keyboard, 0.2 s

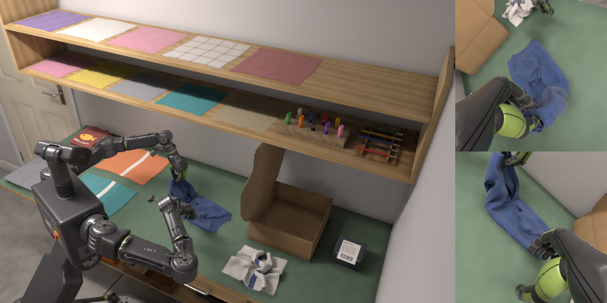R -200 1256 1225, 0 100 -2, 47 2 88, 59, tips 15 10 124, 21 84 125, 4 84 125, -13 85 121, -27 87 109. L -259 1243 1516, -17 98 12, -79 -20 58, 2, tips 15 -41 123, 20 -58 126, 4 -56 125, -13 -51 122, -28 -54 109. Base. Camera 1384, 0 58 82, 100 0 0

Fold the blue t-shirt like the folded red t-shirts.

R> x1 L> a9 f4 w13 x2
